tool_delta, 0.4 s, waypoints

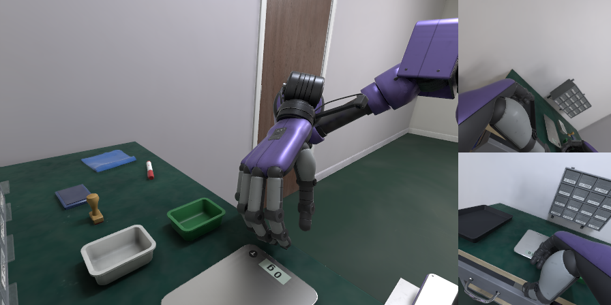R 145 339 437, 18 94 -27, -76 -4 -65, 60, tips 26 39 218, 37 125 219, 7 125 219, -22 126 213, -48 129 191. L 478 207 131, -81 11 58, 57 -11 82, 168, tips 26 18 216, 37 -182 218, 7 -183 219, -22 -184 213, -49 -181 180. Camera 389, 1 36 93, 100 -2 0

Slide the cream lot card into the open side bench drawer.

R524492435484483497499t500499500i500500500m500500500r500500500l500499500 L500500500500500500500
